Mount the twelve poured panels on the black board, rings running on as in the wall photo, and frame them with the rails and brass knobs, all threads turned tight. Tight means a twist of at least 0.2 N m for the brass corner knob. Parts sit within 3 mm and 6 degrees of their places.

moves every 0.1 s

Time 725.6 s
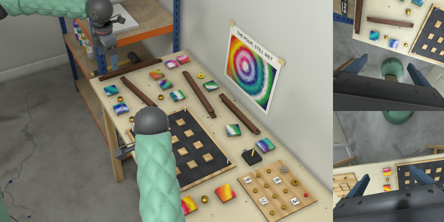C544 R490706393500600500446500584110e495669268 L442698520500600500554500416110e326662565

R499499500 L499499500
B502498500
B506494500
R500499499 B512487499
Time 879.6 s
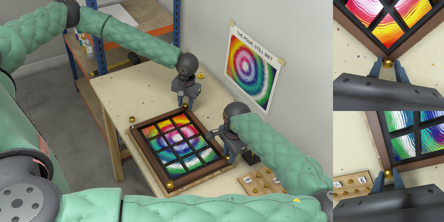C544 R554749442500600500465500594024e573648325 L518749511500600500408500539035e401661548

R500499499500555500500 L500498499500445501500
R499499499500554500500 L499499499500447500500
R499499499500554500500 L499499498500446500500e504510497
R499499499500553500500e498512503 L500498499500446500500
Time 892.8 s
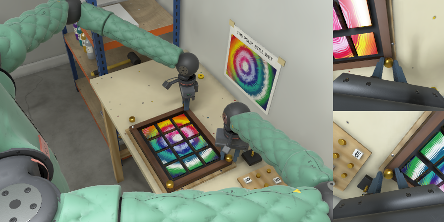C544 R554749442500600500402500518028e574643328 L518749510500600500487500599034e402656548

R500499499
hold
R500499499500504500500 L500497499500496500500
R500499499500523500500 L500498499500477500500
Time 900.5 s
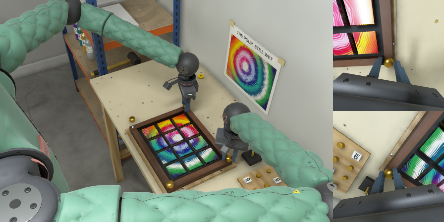C544 R554750442500600500405500532024e574644328 L518749511500600500473500596035e402657548

R499498499500552500500e499508502 L499499499500448500500
R499498499500553500500 L499499499500446500500e504509497
R499498499500554500500 L500498499500444500500
R500498499500553500500 L499498498500446500500
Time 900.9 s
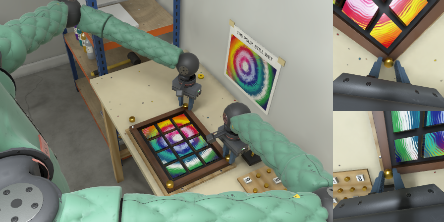C544 R554750442499600500456500590024e573646326 L518749511500600500412500548035e401660548

R500498499500554500500 L499498498500446500500e504511497
R499498499500554500500 L500498499500446500500
R499498499500555500500 L500499499500445500500
R499498499500554500500 L500499499500446500500e505511496
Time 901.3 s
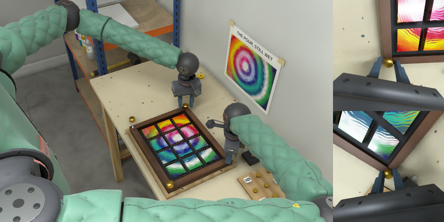C544 R554750442499600500534500594024e573651324 L518749511500600500405500470035e400664547

R499498499500554500500 L499498499500446500500
R500498499500555500500e498510502 L499498499500445500500
R500498499500554500500 L499498498500446500500
R500498499500554500500 L500499498500445500500e505510496
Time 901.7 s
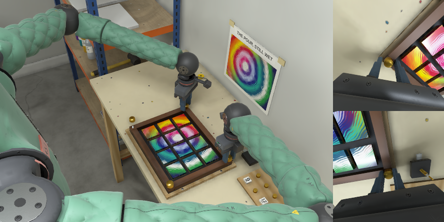C544 R554750442500600500591500541024e572655323 L518749511500600499456500410035e398668546

R500498499500554500500 L500499499500445501500
R500498499500555500500 L500498499500445501500
R499498499500555500500 L499499498500445500500
R499498499500555500500 L500498499501445500500e503511496
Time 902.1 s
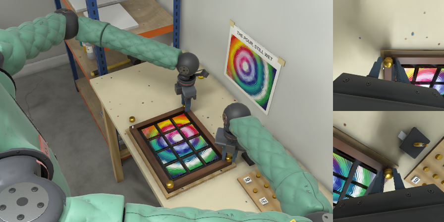C544 R554750442500600500592500461024e571660321 L518749510500600499536499407035e398672545

R499498499500554500500e497513503 L499498499500445500500
R499498499500556500500 L500498499500444500500
R499498499500556500500 L499499499500444500500
R499498499500557500500 L500498499500443500500e505513494
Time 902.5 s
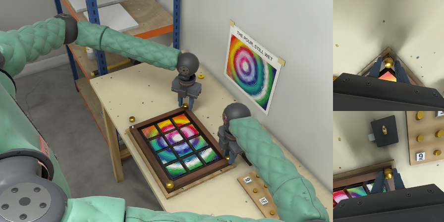C544 R554750442500600500534500406025e570666320 L518749511500600500594500465035e396677544

R499498499500556500500 L500498498500444500500
R499499499500557500500e495515503 L500499498501443500500
R499499499500557500500 L500499498501443500500
R500499499500553500500 L500498499500447500500e504513494
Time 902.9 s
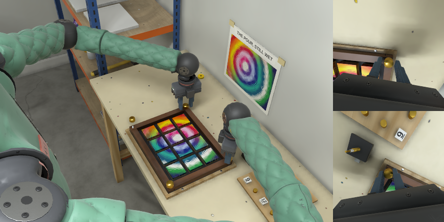C544 R554749442500600500453500412025e568671319 L518749510500600500589500547035e396681542

R500499499500536500500 L499499499500467500500
R500499498500516500500 L500498499500488500500
R499499499500506500500
hold
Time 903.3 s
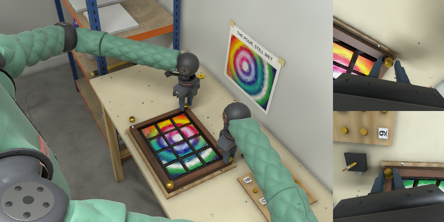C544 R554749442500600499426500432024e568674318 L518749510500600500571500571035e395683541

hold
R499499499500500500511 L499498499501500500465
hold
hold
